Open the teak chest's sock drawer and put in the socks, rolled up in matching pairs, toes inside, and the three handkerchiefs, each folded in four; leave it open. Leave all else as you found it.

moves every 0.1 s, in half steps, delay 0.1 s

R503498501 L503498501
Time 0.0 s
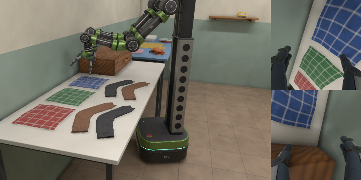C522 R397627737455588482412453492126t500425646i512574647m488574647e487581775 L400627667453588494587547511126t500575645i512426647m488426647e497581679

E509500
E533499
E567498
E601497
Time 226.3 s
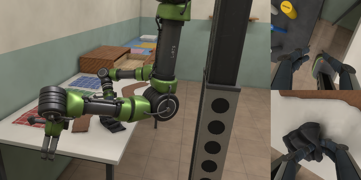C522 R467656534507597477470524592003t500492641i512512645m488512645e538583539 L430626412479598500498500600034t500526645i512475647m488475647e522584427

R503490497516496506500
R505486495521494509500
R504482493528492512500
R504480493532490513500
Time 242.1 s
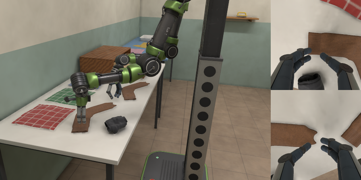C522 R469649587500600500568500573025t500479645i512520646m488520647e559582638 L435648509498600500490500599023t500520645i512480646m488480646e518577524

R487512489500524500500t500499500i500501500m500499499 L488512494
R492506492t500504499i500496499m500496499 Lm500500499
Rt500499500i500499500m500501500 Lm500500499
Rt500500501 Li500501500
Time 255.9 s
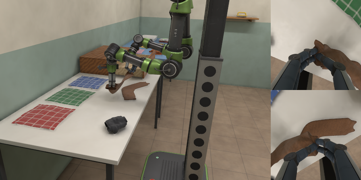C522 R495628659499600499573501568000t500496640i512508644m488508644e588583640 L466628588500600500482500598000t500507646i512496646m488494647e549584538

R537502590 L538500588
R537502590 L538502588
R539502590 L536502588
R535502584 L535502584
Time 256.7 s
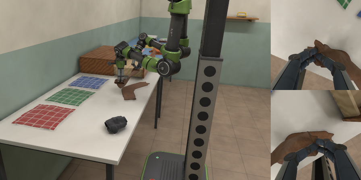C522 R506629687499600499573501569000t500496640i512508644m488508644e581584639 L477629616500600500482500598000t500507646i512496646m488494647e545584541

R515502531 L515502531
R508500519 L510500518
hold
R502498502
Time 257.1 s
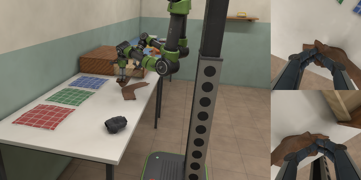C522 R508630693500600500573501569000t500496640i512508644m488508644e578584641 L479630622500600500482500598000t500507646i512496646m488494647e544584543

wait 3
R502498498
R501498496 L501500496
hold
R501498496
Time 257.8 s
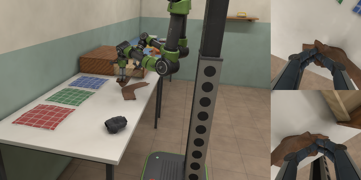C522 R508630693500600500573500569000t500496640i512508644m488508644e578584641 L479630622500600500482500598000t500507646i512496646m488494647e544584543

hold
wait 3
R503504497 L502504498
R503510497 L503510497
R505520497 L505520497
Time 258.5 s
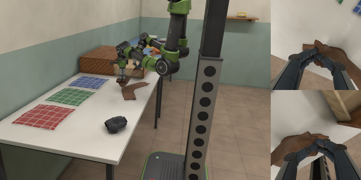C522 R509630693500600500573500569000t500496640i512508644m488508644e578584641 L479630621500600500482500598000t500507646i512496646m488494647e544584543

R508526498 L507526496
R512532497 L511532495
R513536495 L513536495
R515536495 L517538494
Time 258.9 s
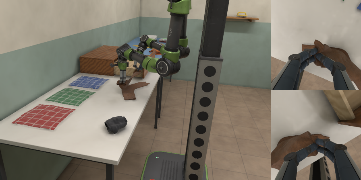C522 R510635692500600500573500569000t500496640i512508644m488508644e579584640 L480635621500600500482500598000t500507646i512496646m488494647e545584543

R517538494 L517538494
R521536493 L519538494
R521536493 L521536493
R523534493 L523534495
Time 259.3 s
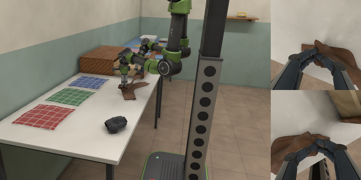C522 R512641692500600500573500569000t500496640i512508644m488508644e580584638 L483641620500600500482500598000t500507646i512496646m488494647e547584541

R523534495 L525534492
R525534492 L525534494
R527534492 L525534492
R527532492 L525532492
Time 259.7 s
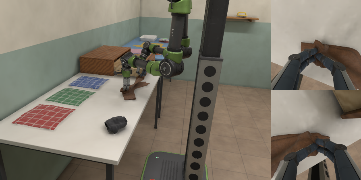C522 R516647691500600500573500569000t500496640i512508644m488508644e582583636 L487647619500600500482500598000t500507646i512496646m488494647e549584539

R527532494 L527532492
R525530492 L525530492
R523526493 L523528495
R519522494 L520522496
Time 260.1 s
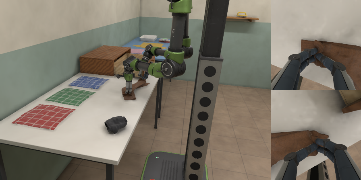C522 R520653690500600500573500569000t500496640i512508644m488508644e583583633 L491653618500600500482500598000t500507646i512496646m488494647e551584537

R516516496 L516516496
L511508495
hold
hold
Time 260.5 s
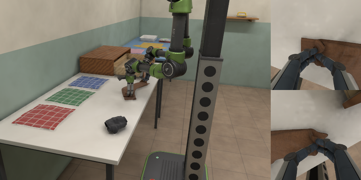C522 R522656689500600500573500569000t500496640i512508644m488508644e583583632 L493656618500600500482500598000t500507646i512496646m488494647e551584536

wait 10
R500494500t500517490i500483492m500484492 L498492498
R498488502t500515492i500485493m500486493 L493488497i500523486
R499488504t500510496i500490496m500490496 L495486497t500475485i500517491m500519490
R499490504t500497502i500501500m500500501 L497492497t500490494i500505496m500507496
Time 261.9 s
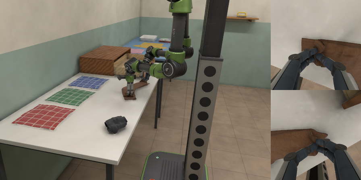C522 R522655690500600500573500569000t500496640i512508644m488508644e583583632 L493654618500600500482500598000t500507646i512496646m488494647e552584535

R501494504t500489504i500507502m500507502 L501496494t500505499i500492500m500494499
R502496502t500485505i500510502m500509502 Lt500503500i500495501m500497500
R504496501t500485504i500510502m500510502 L503498493t500510500i500488501m500490500
R504498501t500492502 Lt500507501i500493501m500494501
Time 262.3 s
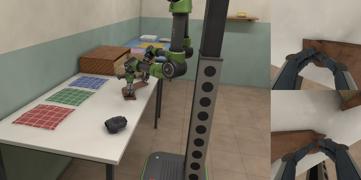C522 R522654690500600500573500569012t500485645i512514646m488514646e583583633 L492654617500600500482500598002t500510645i512491646m488491646e552584535

R504498501t500496500i500504500m500505500 L503498495t500508500i500492500m500492500
R504498501t500497500i500504500m500504500 L503498495t500503500i500497500m500496500
R504498501t500497500i500504500m500504500 L503498493t500505500i500495500m500495500
R504498501t500496500i500504500m500504500 Lm500496500
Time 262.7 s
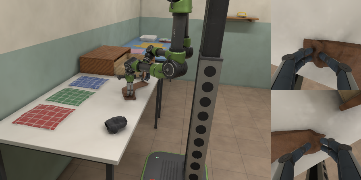C522 R523654691500600500573500569025t500478646i512520646m488520647e583583632 L493654616500600500482500598018t500518645i512483647m488483646e552584535

R504498501i500504500m500504500 L503498493t500505500i500495500m500495500
R505496503t500497500
R505494503 L503498495t500505500i500495500m500495500
R504490501 L503496495
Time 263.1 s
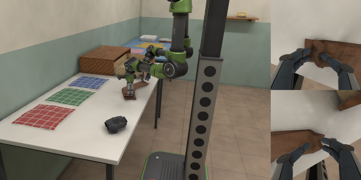C522 R523653691500600500573500569032t500475646i512524646m488524647e583583632 L493653616500600500482500598028t500523646i512478647m488478646e553584534

R504486501 L503490495
R506482499 L501480496
R506480499 L501474496
R506478499 L501472496
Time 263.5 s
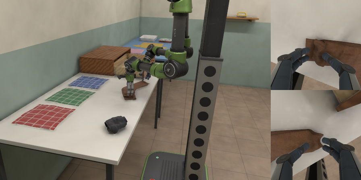C522 R524651692500600500573500569033t500474646i512524646m488525647e583583632 L493652615500600500482500598034t500526646i512475647m488475646e553584534

R504478501 L503472497
R504480501 L502474498
R504486499 L502480498
hold
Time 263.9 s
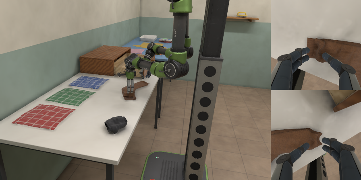C522 R524648692500600500573500569033t500474646i512524646m488525647e583583632 L493647615500600500482500598034t500526646i512475647m488475646e554584533

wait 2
L502498500
hold
L501492494i500499500m500499500
R502502500 L496482482
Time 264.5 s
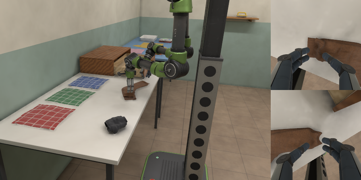C522 R524647692500600500573500569033t500474646i512524646m488525647e583583631 L493646615500600500482500598034t500526646i512475647m488475646e554584533

R502504500 L491468467t500501500
R503506497498500502500 L485452452500502500500i500499500m500499500
R503508497t500501500i500499500m500499500 L479440435t500502500i500498500m500498500
R505510497 L476434419500504500500t500502500
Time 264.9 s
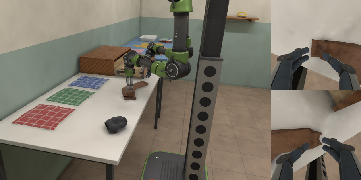C522 R524648692499600499573501569033t500474646i512524646m488525647e583583631 L491641609500600500483500598036t500527646i512474647m488474646e556584532

R505512497498500500500t500503500m500498500 L471442406498504500500t500503500i500497500m500497500
R505512497t500507498i500495499m500494499 L470458394498504502500
R503512497498500502500t500503500i500499500m500498500 L467474389497502505500t500503500i500497500m500497500
R503512497t500499500 L468486384497502507500
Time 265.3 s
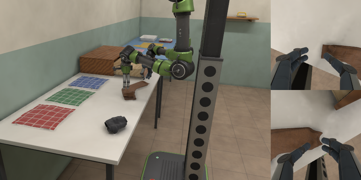C522 R525650691499600498573502569026t500478645i512522646m488521646e583583631 L486632594499600501485499599041t500530646i512471647m488471647e561583530

R503512497498500502500t500498501i500500501 L468490384497500507500t500503500i500497500m500497500
R502512500 L467492382497500507500
R502512500498500502500 L467494382497500507500t500503500i500497500m500497500
R502512500 L467494382498500509500t500503500
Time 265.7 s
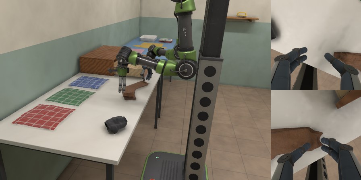C522 R525653691498600498573503569028t500477646i512522647m488521646e582583631 L480630574496600500485499599047t500532646i512469647m488469647e567582532

R502512500498500502500 L467496382498500509500t500503500i500497500m500497500
R500512500498500502500 L468496384495500507500m500497500
R500512500498500502500 L468498384495500507500t500503500i500496500m500496500
R500512500498500502500 L467498382
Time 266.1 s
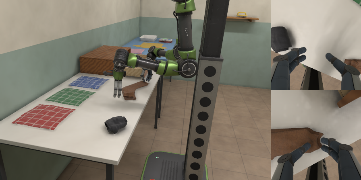C522 R525655691496600497573505569027t500477646i512522647m488521646e582583632 L474629555491600500485499599052t500535646i512466647m488466647e568582537

R502512500498500502500 L470498386497500507500t500503500i500497500m500497500
R502512500 L472498394
R502510500498500500500 L477498409497500505500t500502500i500498500
R502508500498500500500 L481500426m500499500
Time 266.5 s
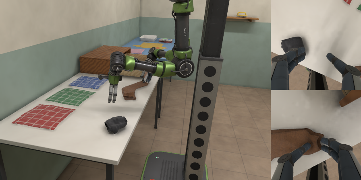C522 R525657691495600496573506569027t500477646i512522647m488521646e581583632 L469629536488599499485499599058t500538646i512463647m488463646e563583541

R502504500 L489498449498500502500
hold
hold
hold
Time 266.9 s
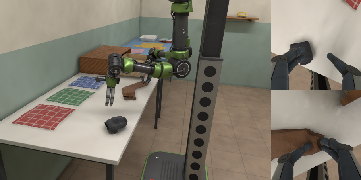C522 R525658691495600495573507568027t500477646i512522647m488521647e581583633 L467629528487599499485499599060t500539646i512462647m488462646e558584540

L502500500
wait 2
R502500500
R502502500
hold
R502502500
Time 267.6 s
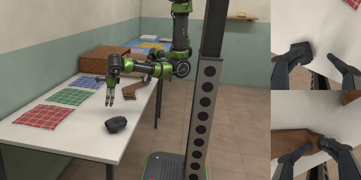C522 R525658691495600495573507569027t500477646i512522647m488521647e581583633 L467629528486599498485500599060t500539646i512462647m488462646e558584540

R502502500
R502504500
hold
R500504500
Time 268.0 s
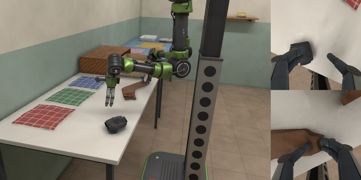C522 R525659691495600495572507569027t500477646i512522647m488521647e581583633 L467629528486599498485500599060t500539646i512462647m488462646e558584540

hold
Rt500504500i500495500m500496500
R502502500t500505500m500495500
Rt500505500i500495500
Rt500505500i500495500m500495500
Rt500505500i500495500m500495500
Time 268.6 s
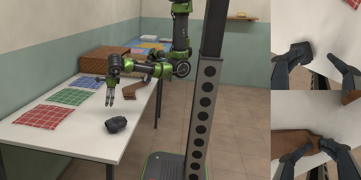C522 R525659691495600495572507569020t500481646i512517647m488518647e581583633 L467629528486599498485500599060t500539646i512462647m488462646e558584540

Rt500505500i500495500m500495500
Rt500505500i500495500m500495500
R502502500t500505500i500494500m500495500
Rt500505500i500494500m500495500
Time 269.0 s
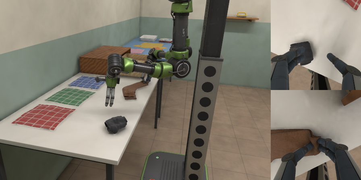C522 R525659691495600495572507569010t500485646i512512647m488513647e581583633 L467629528486599498485500599060t500539646i512462647m488462646e558584540

Rt500505500i500494500m500495500
R502502500t500505500i500494500m500494500
Rt500501500i500494500m500494500
Ri500493499m500493499
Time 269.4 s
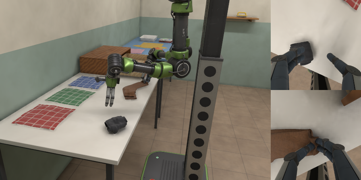C522 R525658691495600495572507569002t500489646i512507648m488509647e581583633 L467629528486599498485500599060t500539646i512462647m488462646e558584540

Rm500492499
R502502500t500514494i500488494m500489495
Rt500526486i500480488m500481489
Rt500534479i500474484m500475484
hold
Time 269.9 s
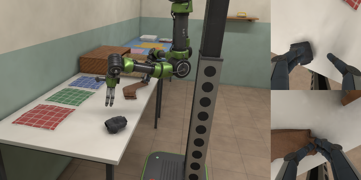C522 R525658691495600495572507569000t500489646i512504647m488504647e581583633 L467629528486599498485500599060t500539646i512462647m488462646e558584540

hold
R502496498503500497500
R499490496508500492500
R496484493513500487500
R494478491518500481500
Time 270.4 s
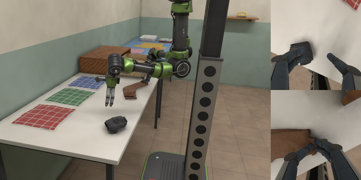C522 R525658691497600497572505569000t500490645i512504647m488504647e582583632 L467629528486599498485500599060t500539646i512462647m488462646e558584540

R493478487521500477500
R491478488525500474500
R489480486526500471500
R489480488528500471500
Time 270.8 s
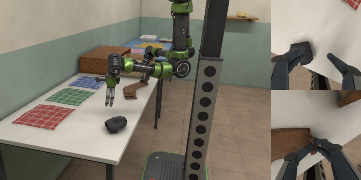C522 R524655689509599508572488568000t500490645i512504647m488504647e586582631 L467629528486599498485500599060t500539646i512462647m488462646e558584540

R489482488529500473500
R489484488529500473500
R487490489527500473500
R487492487526500471500
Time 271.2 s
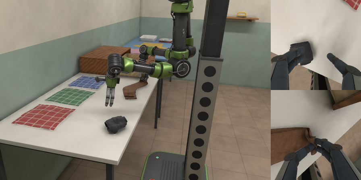C522 R522652688525594524568465564000t500490645i512504647m488504647e589582634 L467629528486599498485500599060t500539646i512462647m488462646e558584540

R487496487526500471500
R487498487528500471500
R487500487528500471500
R486502485526500471500
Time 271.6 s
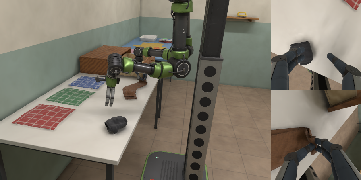C522 R520651686540583538560445557000t500491645i512504647m488504647e586583640 L467629528486599498485500599060t500539646i512462647m488462646e558584540

R486502483526500471500
R484504483526500471500i500474484
R481508482525500474500
R481512480523500476500
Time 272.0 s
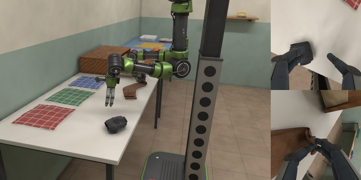C522 R518651684553568550549427547000t500491645i512504647m488504647e579584644 L467629528486599498485500599060t500539646i512462647m488462646e558584540

R481516480518500481500
R486514483513500487500
R491510490
R499506496503500497500
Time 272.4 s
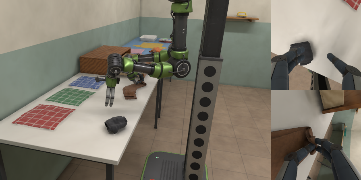C522 R515653681561555558540416538000t500491645i512504647m488505647e570584646 L467629528487599498485500599060t500539646i512462647m488462646e558584540

hold
R502500500
hold
hold
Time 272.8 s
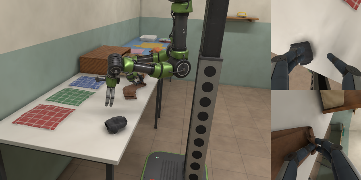C522 R514654680561553559538415536000t500491645i512504647m488505647e569584646 L467629528486599498485500599060t500539646i512462647m488462646e558584540

hold
hold
R500500502
hold
hold
R502500502
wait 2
R500498500493500506500t500528483i500476486m500478487
R500496498489500513500t500517492i500487493m500488493
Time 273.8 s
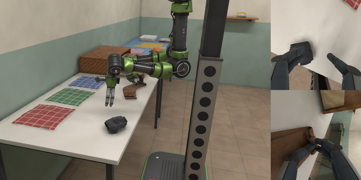C522 R514654680561553558539415537000t500491645i512504647m488505647e569584646 L467629528486599498485500599060t500539646i512462647m488462646e558584540

R497496497484500518500t500503499i500500498m500500498
R497496495482500520500t500497501i500506499m500506499
R497498495482500519500t500495501i500507499m500507500
R497500495482500519500t500495501i500506499m500506500
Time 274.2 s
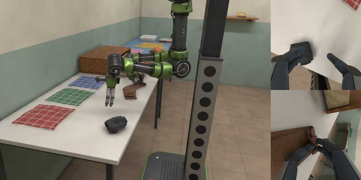C522 R513654680556564553546423544001t500490645i512508647m488508646e573584645 L467629528486599498485500599060t500539646i512462647m488462646e558584540

R497502495482500519500t500495500i500506499m500505500
R494502493482500520500t500497500i500504500
R497502495479500523500i500502500
R497502495475500526500t500499500i500501501m500502500
